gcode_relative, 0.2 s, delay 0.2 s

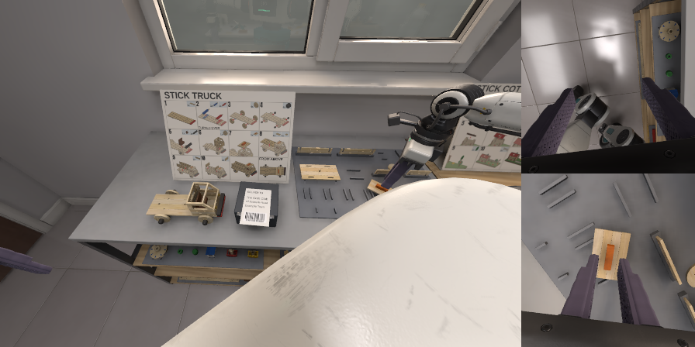R 203 -574 66, -1 0 -100, 30 -95 0, 25. L 380 280 147, -1 1 -100, 82 -57 -1, 86. Base. Head -33 49. Camera 135 -43 498, 55 -36 -75, -55 -84 0

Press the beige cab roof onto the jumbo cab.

T1 G91 G1 X0.0 Y0.0 Z-1.1
